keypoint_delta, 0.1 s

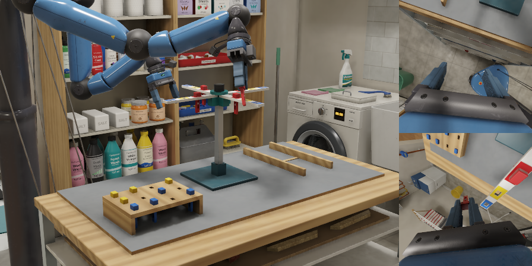R 120 258 1522, 1 84 -54, 37 50 78, 19. L -124 416 2038, 33 92 -21, -71 9 -70, 84. Base. Camera 612, 0 26 97, 100 0 0

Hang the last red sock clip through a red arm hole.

R518465531502518526503502509 L500500500 B500500500
